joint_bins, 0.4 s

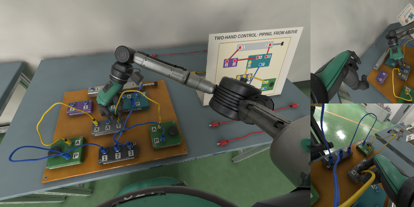R joints 63 14 -66 79 93 -84 -50, 395 71 880, -23 -8 -97, -36 93 1, 4, tips 16 35 124, 25 52 126, 6 56 125, -10 41 59, -21 40 53. L joints 98 99 -75 117 119 -57 -14, 427 316 1134, 12 -28 -95, -82 51 -26, 25, tips 17 -19 107, 16 -74 107, 6 -44 74, -10 -40 66, -21 -39 60. Torso joints 271. Base. Head -11 49. Camera 115 -16 1315, 57 -13 -81, -20 -98 2

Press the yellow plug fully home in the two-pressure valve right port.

130 128 130 131 129 126 131 31 127 110 132 130 144 131 128 141 130 128 128 131 128 127 131 128 129 128 129 128 128 128 66 128 128 128 128 128 128 128 128 128 128 128 128 128 128 128 128 128 128 128 128 128
